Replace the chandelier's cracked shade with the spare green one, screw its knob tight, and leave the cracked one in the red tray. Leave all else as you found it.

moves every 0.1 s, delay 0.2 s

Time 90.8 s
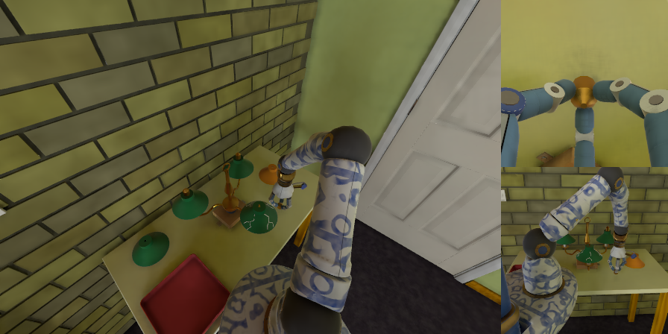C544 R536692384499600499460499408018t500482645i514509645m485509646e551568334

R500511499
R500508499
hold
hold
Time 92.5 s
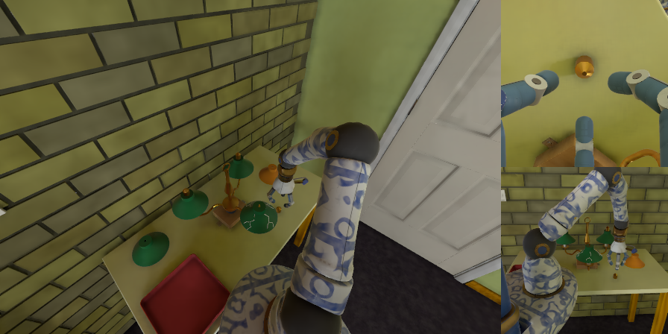C544 R536676384500600500460500408057t500462647i531518646m468518647e551557324

R491447490
R487449485i501501500
R482454480
R476462474
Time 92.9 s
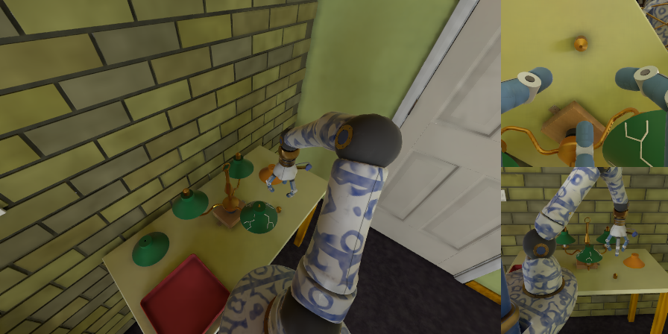C544 R533653381500600500460500408063t500460646i534519646m466520647e547547311

R471471468
R467482462
R465494461
R467507463499500500500
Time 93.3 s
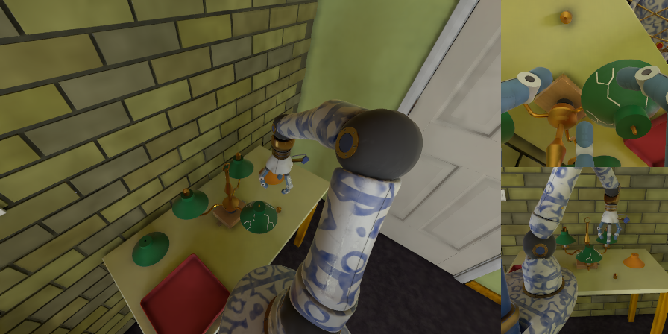C544 R523639369500600501460501408064t500460646i534520646m466520647e539538297

R472516469
R483522481
R493524493
R499521499
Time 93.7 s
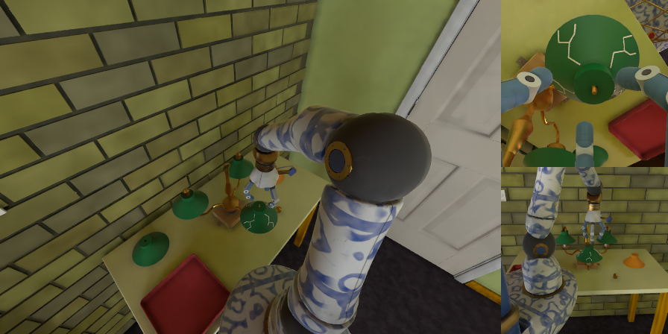C544 R511641356500600500460501408064t500460646i534520646m466520647e534536290

R500516500
R500508500
hold
hold
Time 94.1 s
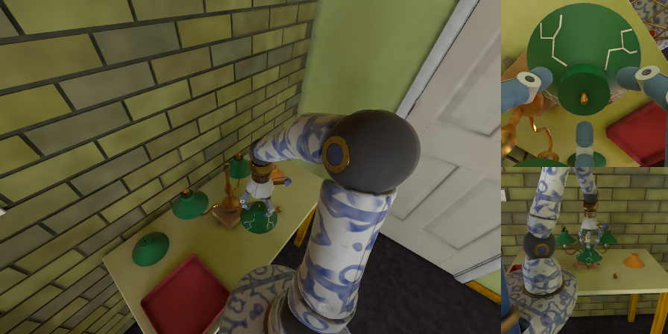C544 R509650354500600500460500408064t500460646i534520646m466520647e535538296

hold
Rt500505500i495497500m505497500
Rt500511500i491494500m509495500
Rt500504499i495497499m506497498
Rt500501500i499500500m501499500
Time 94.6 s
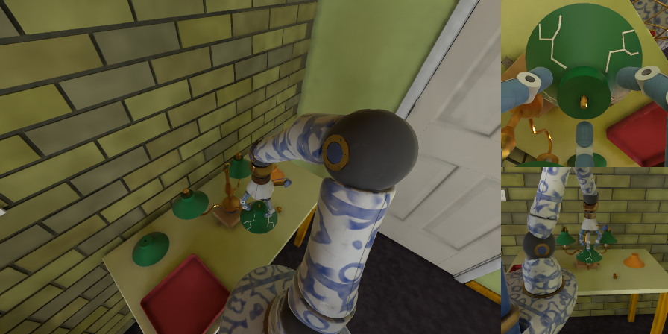C544 R509650354500600500460500408059t500462646i533519646m468519647e535538296

Rt500503500i497498500m503498500
Rt500506499i493496498m507496498
Rt500501500i499499500m501499500
Rt500502499i498499499m503498499
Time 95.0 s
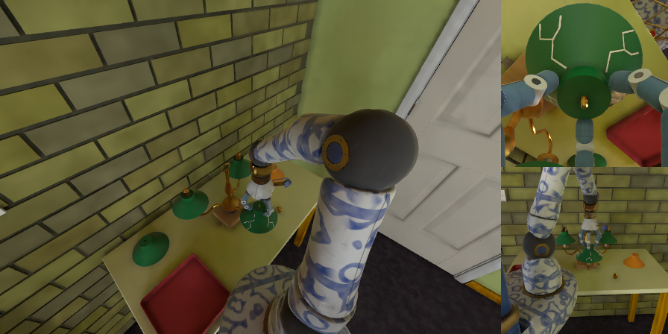C544 R509650354500600500460500408050t500467646i529517646m472516646e535538296

Rt500508498i490494497m510494497
Rt500515495i482490493m518490493
Rt500516494i480489491m520488491
hold
Rt500515495i481489492
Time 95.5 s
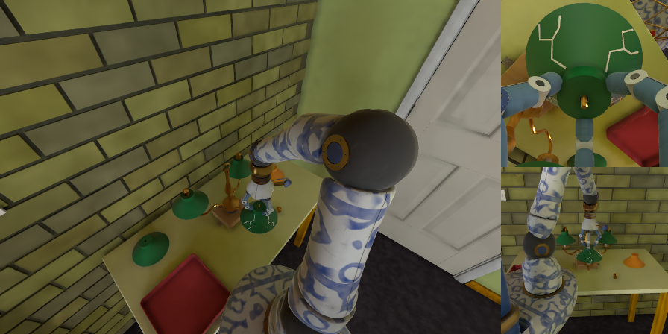C544 R509650354500600500460500408043t500470646i526515646m475515646e535538296

Ri482489492
hold
R500497500m518489492
R500493500
R500487500t500514495i483490493m518490492
R501483500
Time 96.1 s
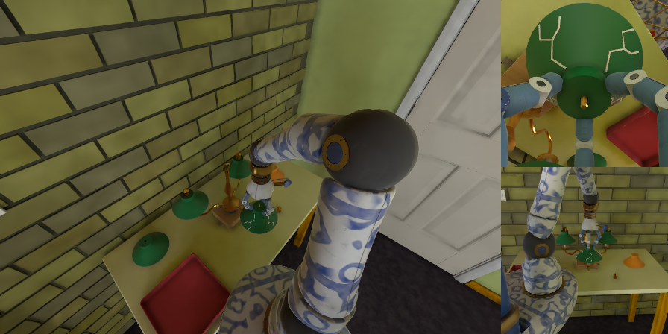C544 R509650354500600500460500408043t500470646i525515646m475514646e535537295

R501474500
R500464500
R495458495m517490492
R487457488
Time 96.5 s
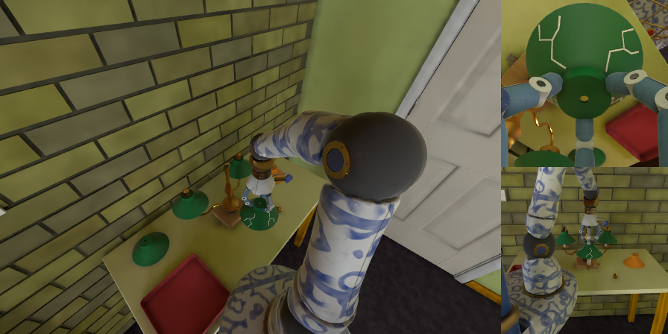C544 R509643354500600500460500408043t500470646i526515646m475515646e533536290

R477467477
R468483468
R463496462
R461501460
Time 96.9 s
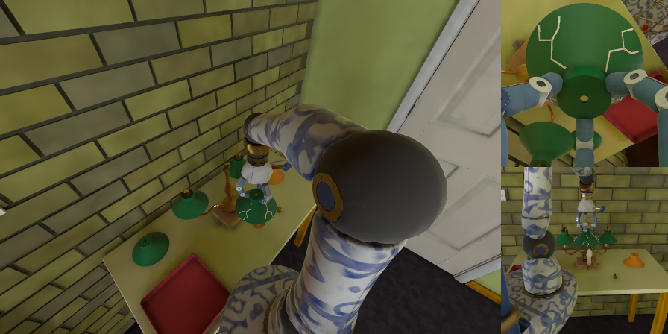C544 R503626348500600500460500408043t500470646i526514646m475515646e524533274

R462505461
R461509461
R462514462e494502486
R463519463e495501493
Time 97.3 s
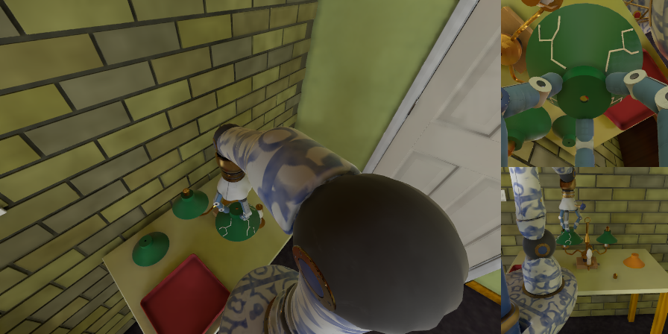C544 R489626333500600500460501408043t500470646i526514646m475515646e520534265

R465523465
R465527465
R467530466499500500500
R467530468e517502574
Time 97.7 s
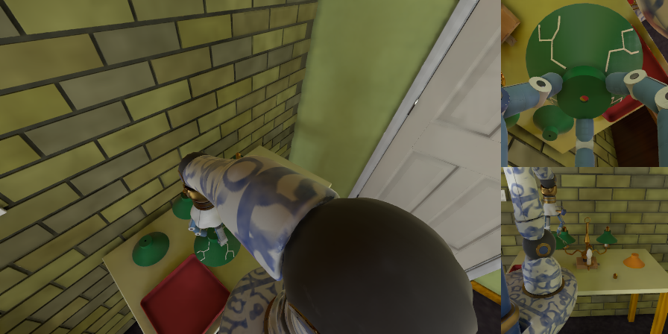C544 R471635316501600500460501408043t500470646i526514646m475515646e519534264

R466530468500500502500e505510580
R465532467e483515563
R468535469
R474541473i482491493m517489493
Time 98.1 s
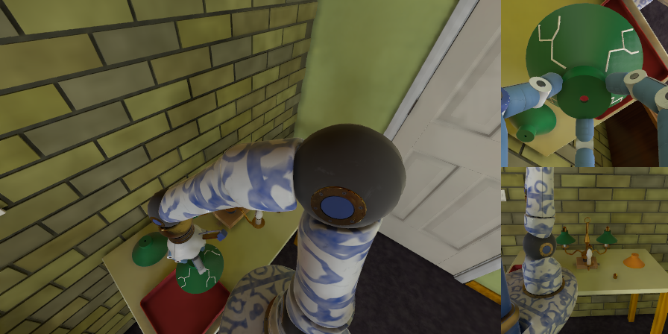C544 R458648303501600500460501408043t500470646i526514646m475515646e519537292

R482544480499500501500
R489543488
R496536495
R499526499
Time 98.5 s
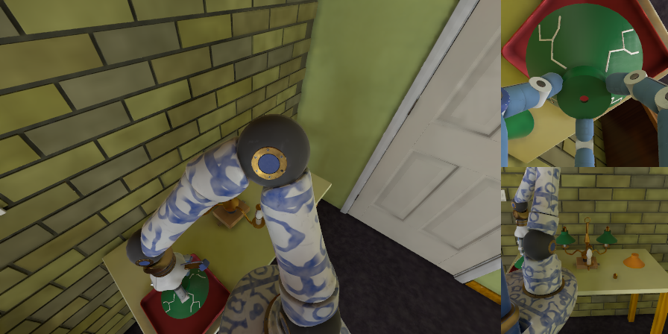C544 R448665293501600500460500408043t500470646i525515646m475514646e503546304

R500514500t500513495i484490493
hold
hold
hold
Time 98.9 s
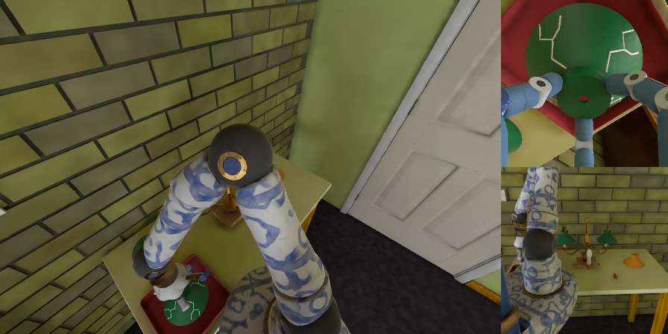C544 R447675292500600500460500408043t500470646i525515646m474514646e497549306

hold
R500504500
R500510500
R500516500
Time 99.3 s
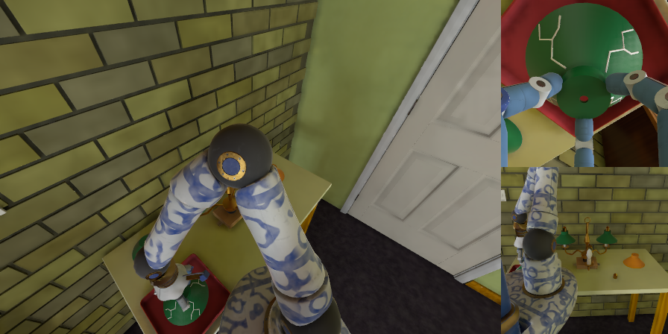C544 R447675292500600500460500408043t500470646i525515646m475514646e497549306

R500518500
R501516500
R500512500
R501509500
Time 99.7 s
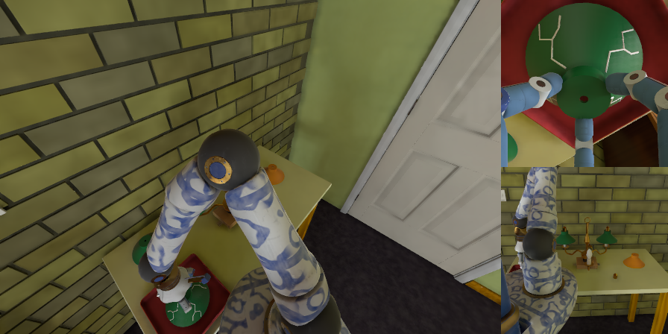C544 R447682292500600500460500408043t500470646i525515646m475514646e491553308

R500507500
R500504500
R500501500
hold
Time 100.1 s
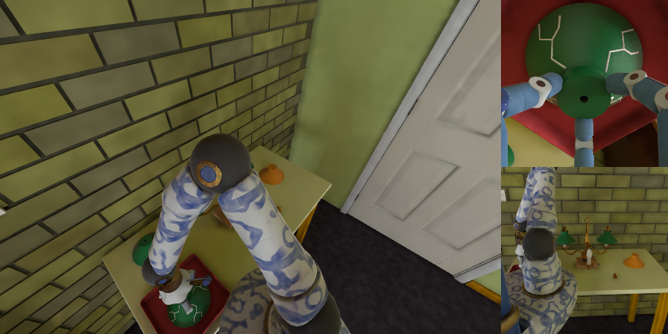C544 R447685292500600500460500408043t500470646i525515646m475514646e489554308

hold
Rt500507498i492495497m509495497
R500499500t500501500i499500500m501500500
R500498500t500499500i501500500m499500500
R500497500t500498500i501501500m499501500
R500493500t500498500i501501500m498501500
R500488500t500498500i502501500
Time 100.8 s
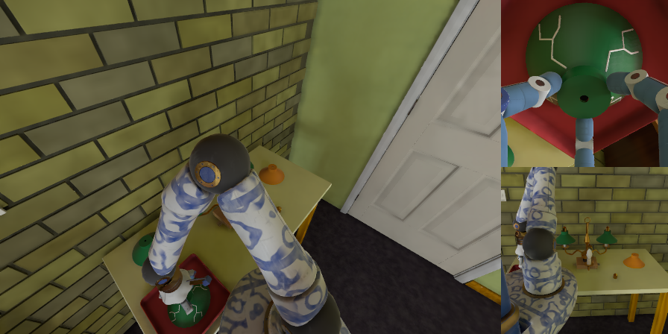C544 R447685292500600500460500408047t500468646i527516646m473515647e489554308

R500479501t500492500i508504500m492505500
R499472502t500492500i508504500m492505500
R491465508i507504500
R482464517
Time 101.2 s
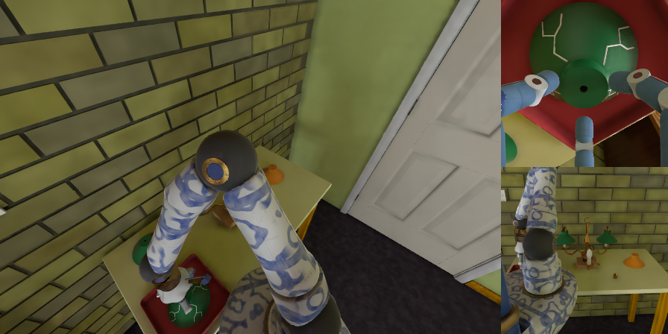C544 R447679292500600500460500408056t500463646i531518646m469518647e495550307

R472474526
R465486533
R461494537
R461497538
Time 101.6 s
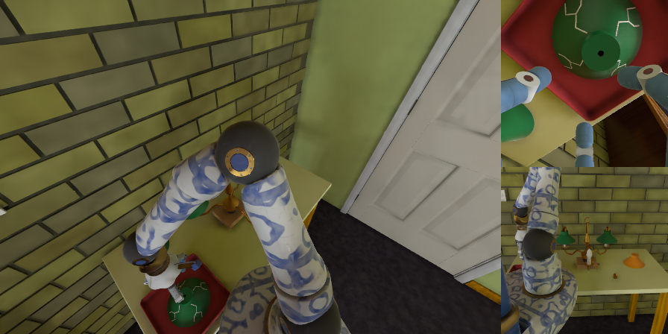C544 R439666300500600500460500408067t500459646i536521646m464521647e498551311

R461499537
R460500537
R460502538
R461502537
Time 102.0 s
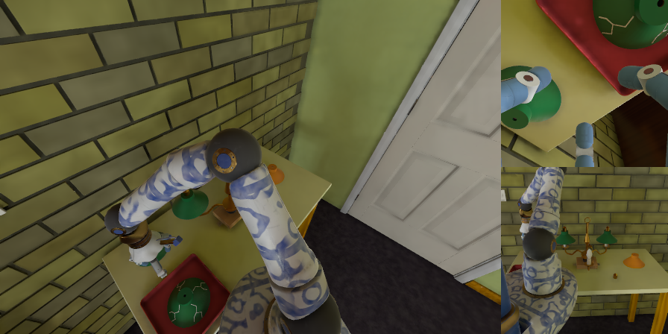C544 R422665316501600499460499408067t500459646i536521646m464521647e490561318

R461504537
R462506536
R468514530
R477522522
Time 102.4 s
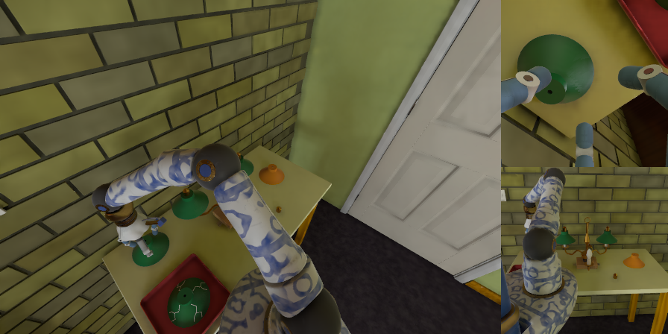C544 R406666331501600499460499408067t500459646i536521646m464521647e479576323

R487522512
R495517504
R499509500
R500504500
